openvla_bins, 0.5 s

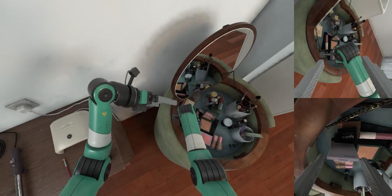R 277 183 738, 45 51 74, 44 -84 32, 75. L 66 21 500, 77 16 62, 64 -11 -76, 80. Base. Head 0 69. Camera 874, 0 -36 -93

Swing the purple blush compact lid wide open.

134 125 98 138 134 143 255 128 128 128 128 128 128 255 128 128 128 128 128
